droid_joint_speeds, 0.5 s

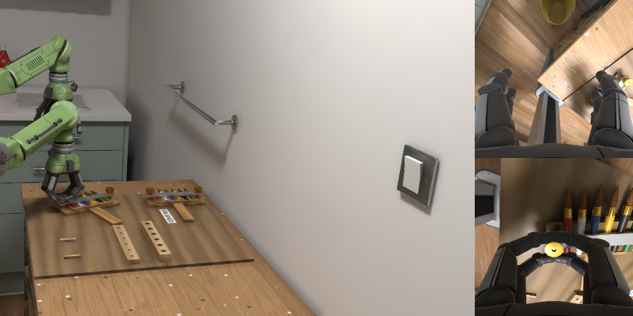R joints -46 18 14 74 129 135 156, 410 146 42, 0 0 -100, 94 34 0, 0, tips 18 -4 131, 18 3 131, -18 5 131, -18 -4 131. L joints 35 -17 92 38 120 148 -143, 422 440 191, 0 0 -100, 68 -73 0, 126, tips 18 74 147, 18 -74 147, -18 -74 147, -18 74 147. Torso joints 771. Base. Camera 223 -1593 701, 37 89 -27, 93 -36 9

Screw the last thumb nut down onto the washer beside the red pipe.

[0.01, -0.04, 0.05, -0.01, 0.02, -0.02, -0.43, 0.88, 0.000, -0.035, 0.011, 0.000, 0.045, 0.015, 0.000, 0.044, 0.013, 0.000, -0.046, 0.015, 0.00, -0.01, 0.00, 0.00, 0.00, 0.00, 0.00, 0.00, 0.000, 0.000, 0.000, 0.000, 0.000, 0.000, 0.000, 0.000, 0.000, 0.000, 0.000, 0.000, 0.000, 0.000, 0.000, 0.000]
